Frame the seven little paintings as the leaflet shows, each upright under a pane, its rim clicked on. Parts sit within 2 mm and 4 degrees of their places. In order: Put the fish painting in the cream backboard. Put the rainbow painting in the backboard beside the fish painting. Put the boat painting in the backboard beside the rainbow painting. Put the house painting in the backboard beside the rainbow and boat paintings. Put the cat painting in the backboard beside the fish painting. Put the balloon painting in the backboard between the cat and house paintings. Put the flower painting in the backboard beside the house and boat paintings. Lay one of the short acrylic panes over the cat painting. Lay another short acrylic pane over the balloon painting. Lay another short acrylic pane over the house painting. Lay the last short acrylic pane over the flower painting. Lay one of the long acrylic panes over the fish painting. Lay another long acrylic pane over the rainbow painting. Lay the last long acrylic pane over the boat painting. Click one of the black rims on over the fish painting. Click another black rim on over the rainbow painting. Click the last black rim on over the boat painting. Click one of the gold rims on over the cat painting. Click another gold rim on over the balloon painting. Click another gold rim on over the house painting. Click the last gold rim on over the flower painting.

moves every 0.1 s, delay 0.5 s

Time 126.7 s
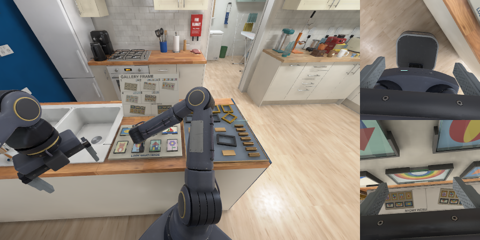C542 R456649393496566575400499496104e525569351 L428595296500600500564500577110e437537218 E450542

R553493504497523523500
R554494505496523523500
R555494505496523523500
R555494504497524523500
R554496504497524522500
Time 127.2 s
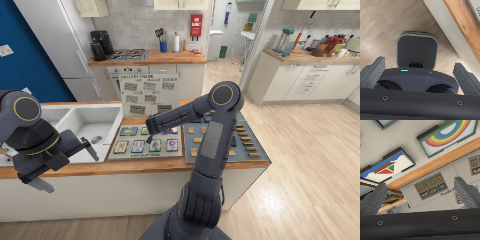C542 R480640395496569572412463530108e544555334 L428595296500600500564500577110e437537218 E450542

R549497504496521520500
R543497503497518517500
R536497502498516514500
R526498501499512510500
R518498501499508507500
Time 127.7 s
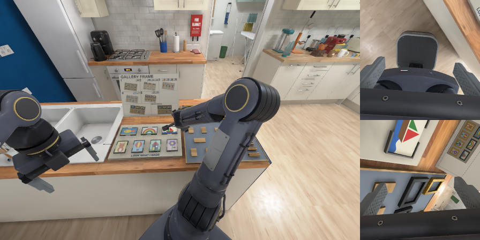C542 R510638399497572569457437564108e543542310 L428595296500600500564500577110e437537218 E450542

R515498500499506506500
R515498500499506506500
R515498500499507506500e499500499 Le500501500
R515499500499507506500
R516496500499508507500
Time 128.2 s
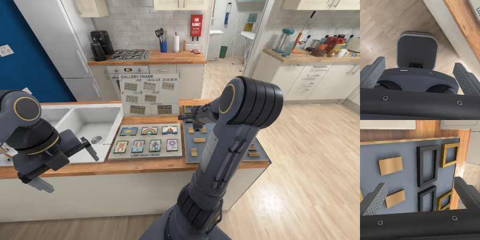C542 R527637401497574567492433574108e539539306 L428595296500600500564500577110e437537218 E450542

R522495501499510509500
R526498501499511511500
R529498501499513512500
R531498502498514512500
R541499503497519516500
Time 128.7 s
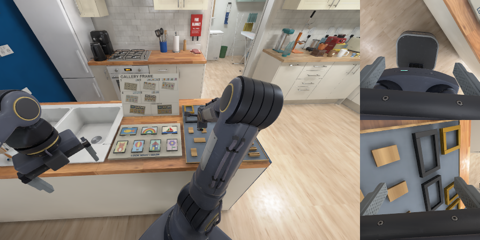C542 R536637402497575566509435575108e539539305 L428595296500600500564500577110e437537218 E450542

R551499504497524519500e514507509
R554499504497525520500
R553499504497525521500
R556500503497527520500
R554500504497526519500
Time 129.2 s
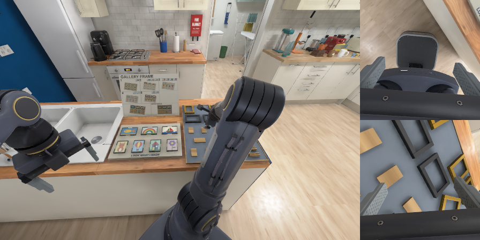C542 R553636404497577563544444570108e543541308 L428595296500600500564500577110e437537218 E450542

R550501504498524518500
R548502503498524517500
R539502503498520513500
R530502502498515510500
R522504501499510507500
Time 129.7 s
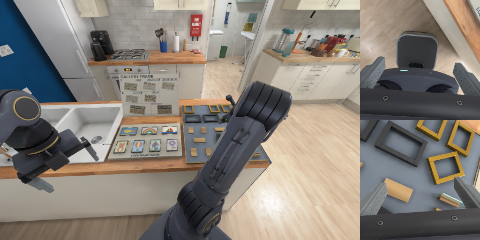C542 R580637407497580560585471543108e551545312 L428595296500600500564500577110e437537218 E450542

R513505500500506504500
R506503499500504502500
R501500499
hold
hold
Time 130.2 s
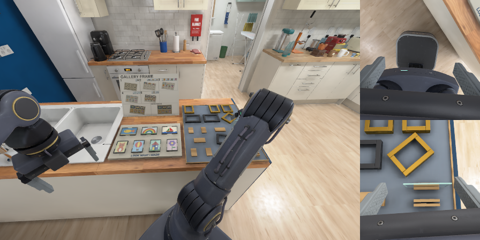C542 R602638409497582557600497509108e561554319 L428595296500600500564500577110e436537218 E450542

hold
hold
R499498499
R499498500
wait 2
R500500499
R500504499
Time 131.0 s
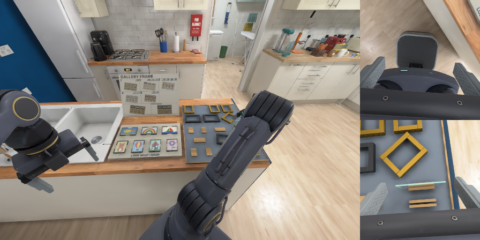C542 R604640409497582557600500505108e563556320 L428595296500600500564500577110e437537218 E450542

R500509499
R500513499
R500515499
R500514498
R500511498
R500506499
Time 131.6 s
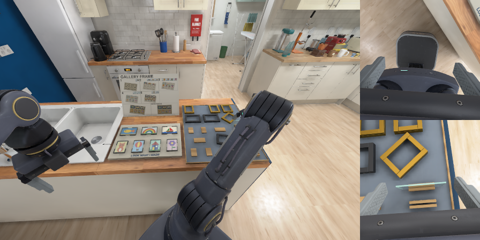C542 R604640410497582557600500505108e563556321 L428595296500600500564500577110e437537218 E450542

R500503499500500500478
hold
hold
hold
hold
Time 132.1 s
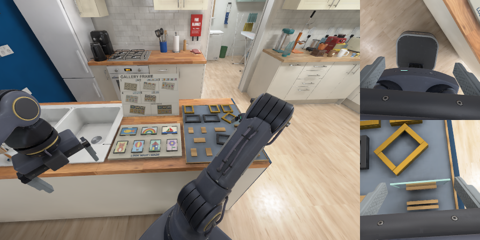C542 R604648410497582557600500505108e566559322 L428595296500600500564500577110e436537218 E450542

hold
R500497499
R500489499500500500491
R498480498500499499500
R489473497501493495500
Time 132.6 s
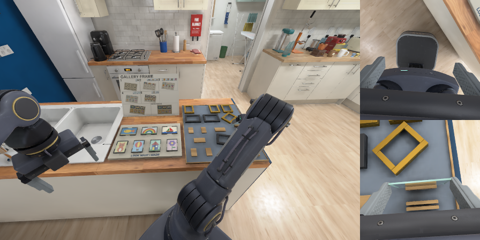C542 R604649410497582557600500505093e566559322 L428595296500600500564500577110e436537218 E450542

R477471496502486490500
R465477495502478485500
R457485494502473482500
R453490493502471479500
R451493492503469478500
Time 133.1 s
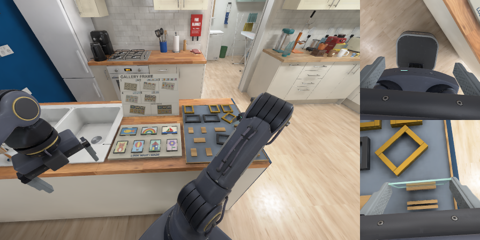C542 R604645409497582557600500505093e564558321 L428595296500600500564500577110e436537218 E450542

R450495493503469478500
R452496493503470479500
R450497493503470478500
R451498492503470477500
R452499493503471478500
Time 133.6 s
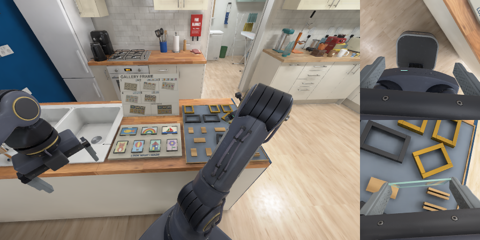C542 R584634407497580559585471544093e553547314 L428595296500600500564500577110e437537218 E450542

R452499493503471478500
R450500493503470477500
R452501492503471477500
R457501493503475480500
R464501495503479483500
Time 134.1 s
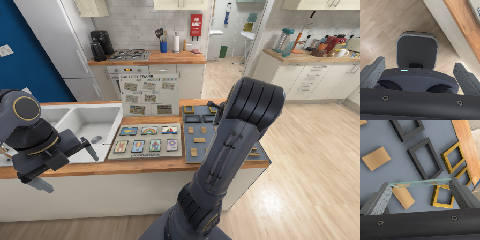C542 R555633403496578562522440577093e540539306 L428595296500600500564500577110e437537218 E450542

R469502495503481485500
R479502496502487490500
R485501497501492493500
R489500498501494495500
R490500498501493495500
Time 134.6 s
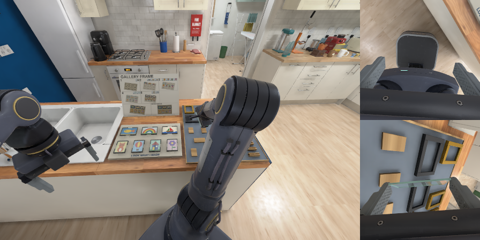C542 R532634400495577564461439569093e535538303 L428595296500600500564500577110e437537218 E450542

R490500497501493495500
R490501497501494495500e496500501
R489501497500494495500e503501502
R489502496500494495500e515503503
R489500497501493494500e530506505
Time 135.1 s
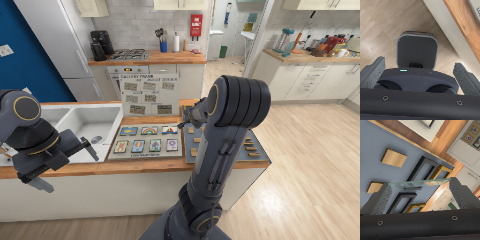C542 R520635399494576565436447555093e531537303 L428595296500600500564500577110e437537218 E450542

R487500498502492493500e547513511
R485501498502491492500e543516515
R482503497502489491500e528515517
R482502497502490491500
R481502497502490491500
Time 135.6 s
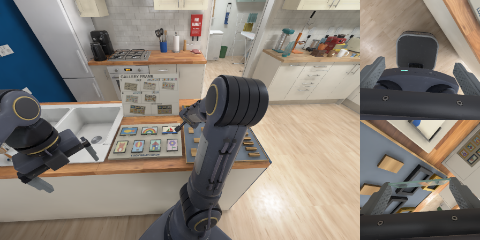C542 R514636397494576565423455545093e536538305 L428595296500600500564500577110e437537218 E450542

R475506495502485488500
R467511494503480483500
R465516494503480482500
R471518495503484486500
R482517496502490492500
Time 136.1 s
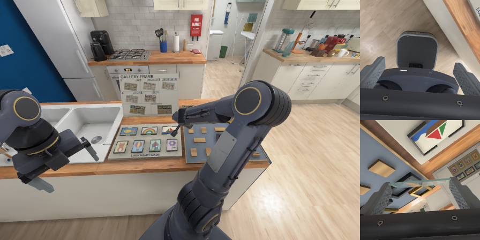C542 R505638397494575566411465530093e550545312 L428595296500600500564500577110e437537218 E450542

R491516497501495496500e501519522
R497509498
R500503498
R500499498500500500500
hold
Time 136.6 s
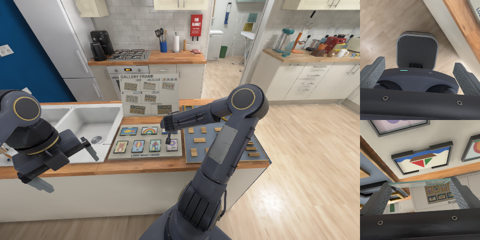C542 R489646394493573568400493497093e553559333 L428595296500600500564500577110e437537218 E450542

R500499499
R501501499
R501502499501500500500
R500503498
R500503498
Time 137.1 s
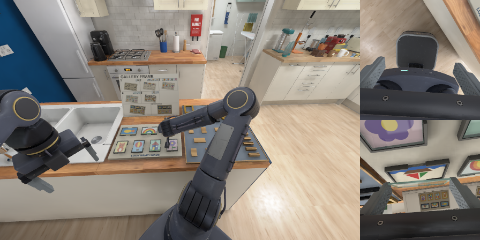C542 R487650394493573568400495495093e554562337 L428595296500600500564500577110e437537218 E450542

R501502499
R502500500
R501500500501500498500
R500501500502500497500
R500502499504500497500
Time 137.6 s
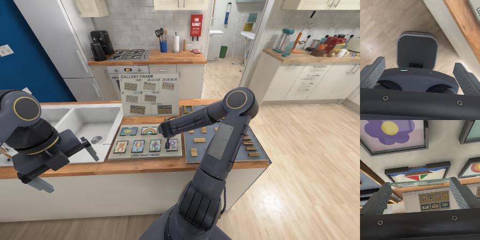C542 R488651394493572569400495495093e554564338 L428595296500600500564500577110e437537218 E450542

R500503499505500498511
R500503499505500499500
hold
R500500499501500500500
hold
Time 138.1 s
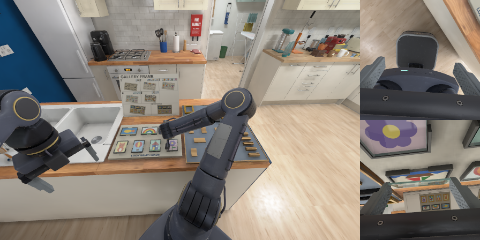C542 R488652395495571570400498495093e553564339 L428595296500600500564500577110e437537218 E450542

hold
hold
hold
hold
R500488499
R503479500499501501500
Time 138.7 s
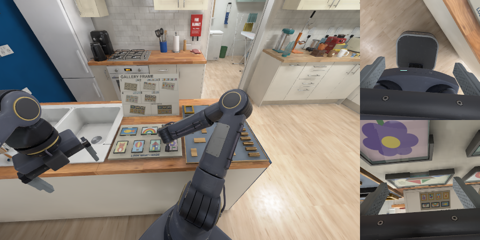C542 R488653394496567574400500495104e552567342 L428595296500600500564500577110e437537218 E450542

R515478506495507506500e508478473
R529484512491513512487e513480468
R539490517487517515500e512483469
R543493520486520516500e512490477
R544495521486522517500e516500488
R545497520485523516500e520511497
R547498520484524514500e522519504
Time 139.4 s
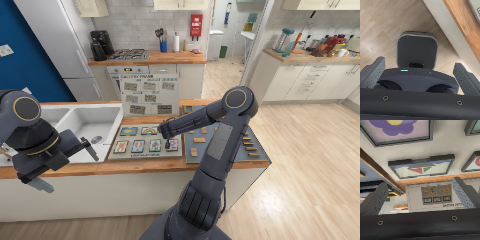C542 R492646397497571570400494502104e555558331 L428595296500600500564500577110e437537218 E450542

R547499520484525512500e520523510
R546500520485526511500e515524515
R545501520485527509500e509525518
R545501519485527507500e504526522
R545501519485527506500
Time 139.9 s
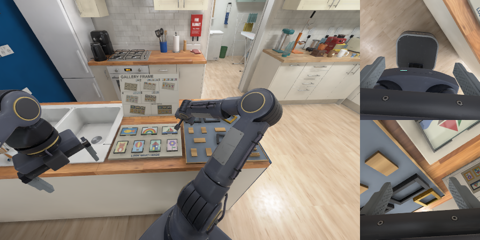C542 R516644409498587549415472545091e564560326 L428595296500600500564500577110e437537218 E450542

R542501518487525504500
R539502517488523502500
R533502514490520501500
R526503511492516500500
R519504507495511500500
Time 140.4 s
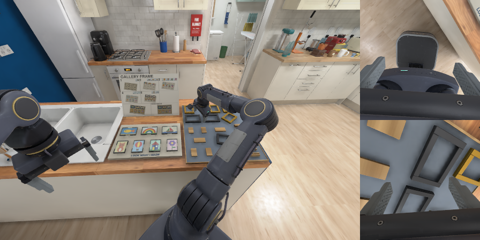C542 R539644419499597525450478584091e569571334 L428595296500600500564500577110e437537218 E450542

R511505503497507499500
R505503501
hold
hold
hold
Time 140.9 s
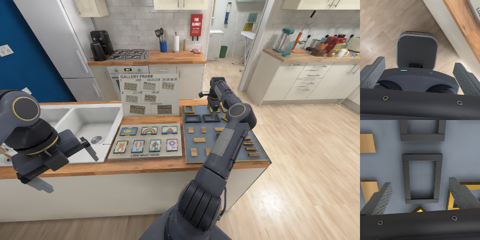C542 R558646428499600503489497599091e563586348 L428595296500600500564500577110e437537217 E450542

R501505499
R501511499
R500516498
R500517498
R500516498
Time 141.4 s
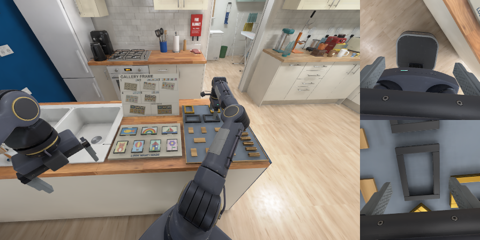C542 R561648430500600500495500600091e561589351 L428595295500600500564500577110e437537217 E450542

R500512499
R501507499
R501504498500500500473
R500501498
hold
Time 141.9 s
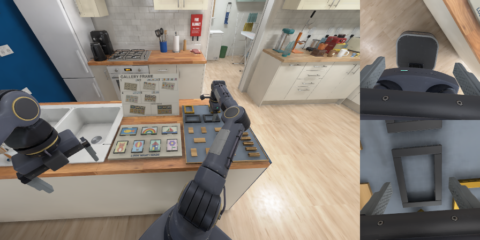C542 R561656430500600500495500600091e562592351 L428595296500600500564500577110e437537217 E450542

hold
hold
hold
R500497499
R499489498
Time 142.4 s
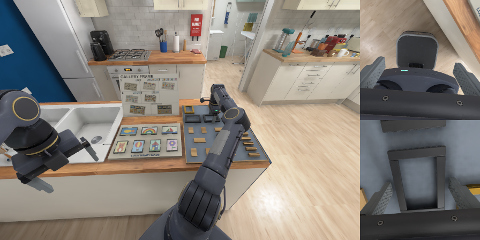C542 R561659430500600500495500600077e563593351 L428595296500600500564500577110e437537217 E450542

R495481497e500495498
R482475494501500501500
R467474490
R453476487
R443481485501500501500
R440486483
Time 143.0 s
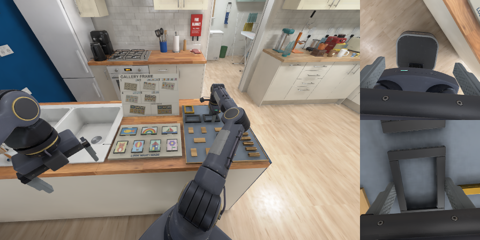C542 R561657430500600500495500600076e562592351 L428595295500600500564500577110e437537217 E450542

R438488482e487486499
R438490483501500501500e486491502
R437492483
R438494483501500501500
R436495483501500502500
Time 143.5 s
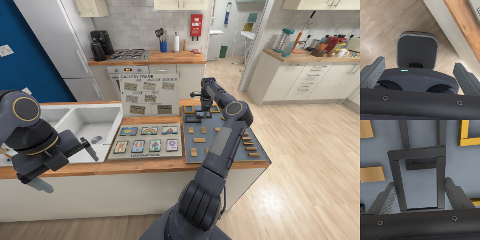C542 R537645424499600502495498600076e559579347 L428595296500600500564500577110e437537217 E450542

R438495483
R438496483501499501500e473503512
R438498483501499501500e471506513
R437499483501500501500e467506512
R438499483501500501500e464508512
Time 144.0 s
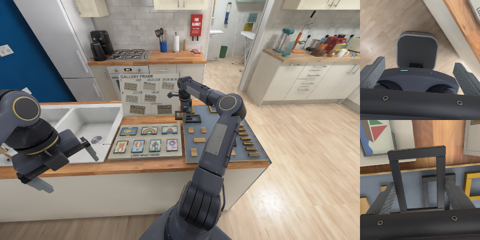C542 R503641415498600504495496600076e548574349 L428595296500600500564500577110e437537217 E450542

R437501482501500501500
R438503483502500501500
R438504483
R442505484501500501500
R446508485501500502500e458516503
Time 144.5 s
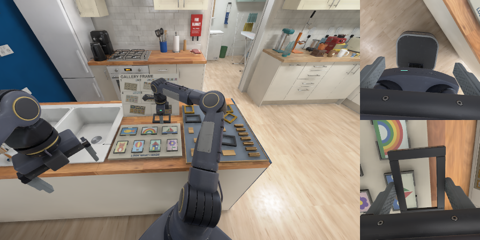C542 R468640406496600505495495600076e531577356 L428595296500600500564500577110e437537217 E450542

R456511487e465516501
R468513490501500501500e472514500
R481514494
R492513497
R498507499
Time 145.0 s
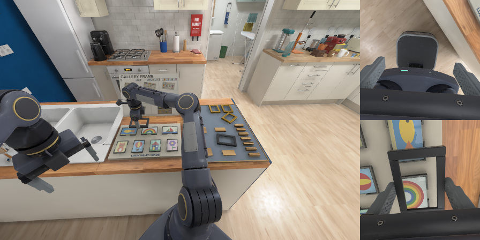C542 R435643397495600507495493600076e507583358 L428595296500600500564500577110e437537217 E450542

hold
hold
hold
hold
R501499498
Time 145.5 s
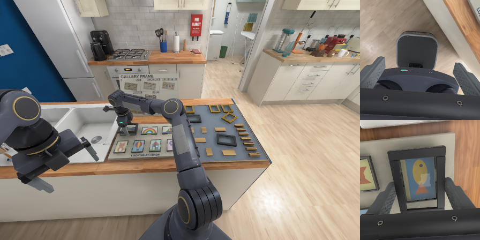C542 R423650394494600508495492600076e499587358 L428595296500600500564500577110e437537217 E450542

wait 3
R500500498
R501502498
R502504498501500500500
R501505499
R500504500
R499502500
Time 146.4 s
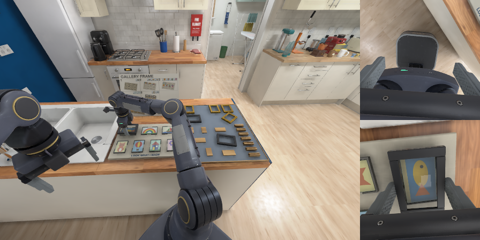C542 R423651393494600508495492600076e499588358 L428595296500600500564500577110e437537217 E450542

R498501501500500499500
R498501501498500498500
R500503499496500497500
R500504499496500497500
R501506498496500497500
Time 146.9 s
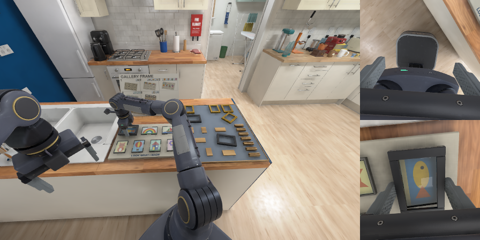C542 R423653393494599508495491600076e499588359 L428595296500600500564500577110e437537217 E450542

R501504498
R501503498499500499500
R500505499
R500507499
R500509499
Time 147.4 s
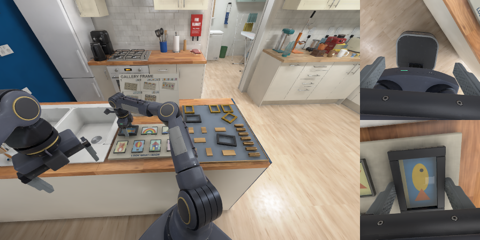C542 R423655394499600502495498600076e495591359 L428595296500600500564500577110e437537217 E450542

R500512499
R500514499
R500499499
hold
hold
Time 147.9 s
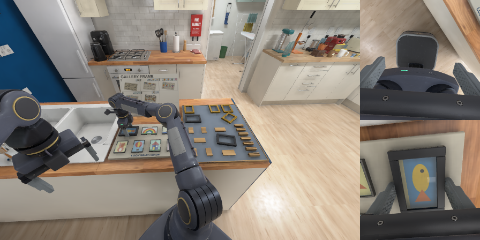C542 R422656394500600500495500600076e492593359 L428595296500600500564500577110e437537218 E450542

hold
hold
hold
R500498499
R500497499
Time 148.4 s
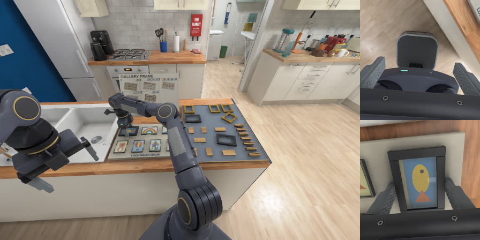C542 R423656394500600500495500600076e493593358 L428595296500600500564500577110e437537218 E450542

hold
hold
R500499499
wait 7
R500499499500500500510
hold
hold
hold
R501496498
R502485498
R507475500500500500504
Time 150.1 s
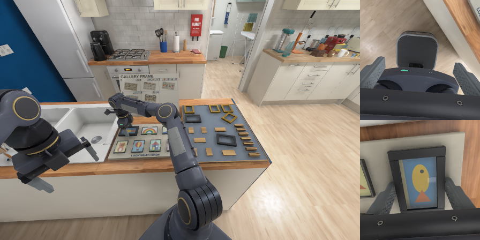C542 R423656394500600500495500600083e493593358 L428595296500600500564500577110e437537218 E450542

R524474506
R542479513
R556485517
R561489518e549488503
R562493519e546492501
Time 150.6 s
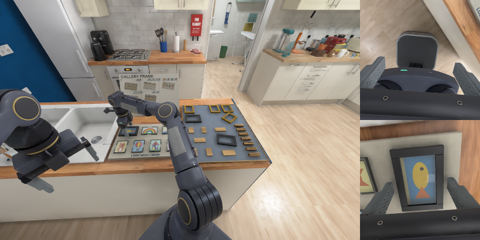C542 R424650394500600500495500600090e494590358 L428595296500600500564500577110e437537217 E450542

R564495519500501500500e544491497
R564496519e541493495
R564497519e538495494
R564499519e535497493
R563499518500501500500e531499493
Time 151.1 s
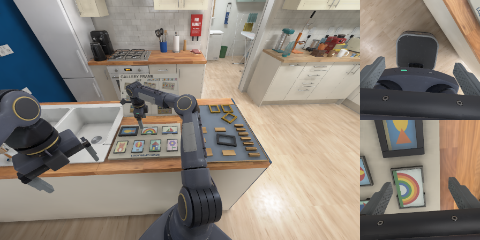C542 R449643403500600500495500600090e512583359 L428595296500600500564500577110e437537217 E450542

R565500520
R565501520
R561502518
R556503516
R546505513
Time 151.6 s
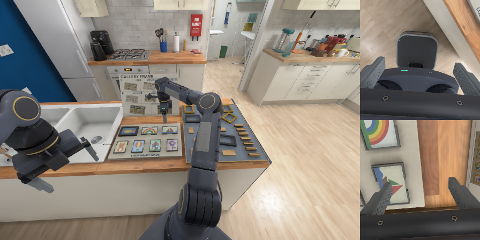C542 R484642414499600500496500600090e535579356 L428595296500600500564500577110e437537217 E450542

R537506510e511512502
R524506506
R514507503
R507504501501501499500
hold
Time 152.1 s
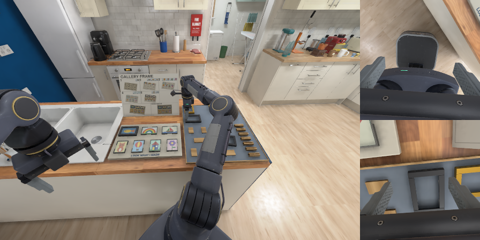C542 R519644426499600500497500600090e549581353 L428595296500600500564500577110e437537217 E450542

hold
R500505498500499500500
R501512498
R502516498500499500500
R502517498500499500500
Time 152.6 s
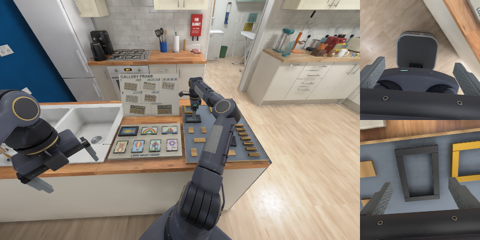C542 R527648428500600500497500600090e551584354 L428595295500600500564500577110e437537217 E450542

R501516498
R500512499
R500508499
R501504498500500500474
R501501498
